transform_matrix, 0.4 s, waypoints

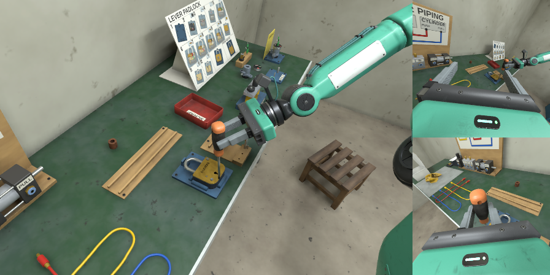R 447 -372 202, 80 42 -43, 45 -89 -4, 32. L 506 69 316, 42 -90 -7, -89 -43 15, 110. Base. Camera 410 115 675, 10 -71 -70, -98 -21 7
right matrix: 0.396 0.452 0.800 0.447 0.162 -0.891 0.424 -0.372 0.904 -0.039 -0.426 0.202; gripper: 0.032
left matrix: 0.166 -0.892 0.420 0.506 -0.002 -0.426 -0.905 0.069 0.986 0.149 -0.072 0.316; gripper: 0.110
base: 0.000 0.000 0.000

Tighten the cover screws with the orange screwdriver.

right matrix: 0.395 0.456 0.797 0.448 0.162 -0.889 0.428 -0.372 0.904 -0.040 -0.425 0.205; gripper: 0.000
left matrix: 0.165 -0.892 0.420 0.506 -0.001 -0.426 -0.905 0.068 0.986 0.149 -0.071 0.316
